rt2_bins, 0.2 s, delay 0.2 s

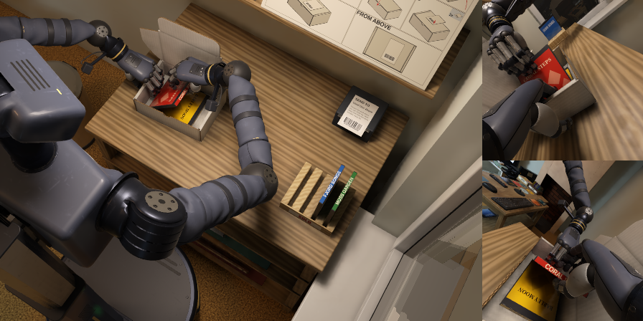R 515 46 889, -5 32 -95, -14 94 33, 21, tips 15 27 124, 21 64 125, 3 64 125, -13 60 121, -27 61 109. L 493 158 807, 1 -21 -98, -8 97 -21, 24, tips 15 -28 124, 20 -66 125, 4 -66 126, -12 -66 121, -28 -69 109. Base. Camera -125 -498 2228, 37 19 -91, 52 -85 3

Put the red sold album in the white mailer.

0 128 127 115 123 127 125 0 129 115 127 128 137 128 129 139 128 128 139 128 128 138 125 128 128 128 128 128 128 192 128 128 128 128 128 128 128 128 128 128 128 128 128 128 128 128 128 128
